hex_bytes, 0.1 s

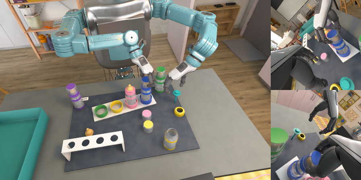R 30 574 610, 2 100 -1, 57 -2 -82, 42, tips 15 17 124, 21 73 125, 3 74 124. L 155 553 539, 0 100 0, 91 0 41, 61, tips 15 -9 124, 21 -84 126, 4 -84 125. Base. Camera 734, -3 72 69, 100 5 0

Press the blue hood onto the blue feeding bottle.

7FC8007D3800800800BA98008008008008008008008008008008008008008008005E0800800800800800800800800800800800800
